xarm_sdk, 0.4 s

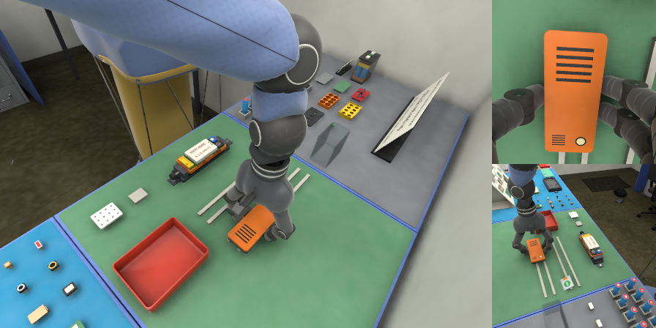R 732 -189 827, -1 0 -100, -99 -16 1, 51, tips 0 -39 177, 15 34 179, -15 34 179. Camera 908 -417 1325, -47 47 -75, 64 76 8
arm.set_servo_cartesian([731.7, -188.7, 826.7, 179.2, 0.1, -80.9])
arm.set_gripper_position(284)
arm.move_thumb(0.0, -39.2, 177.0)
arm.move_index(15.2, 34.2, 178.7)
arm.move_middle(-15.2, 34.2, 178.7)

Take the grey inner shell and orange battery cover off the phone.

arm.set_servo_cartesian([731.8, -188.8, 826.7, 179.1, 0.1, -80.9])
arm.set_gripper_position(379)
arm.move_thumb(0.0, -46.7, 176.0)
arm.move_index(15.2, 44.4, 177.7)
arm.move_middle(-15.2, 44.4, 177.7)
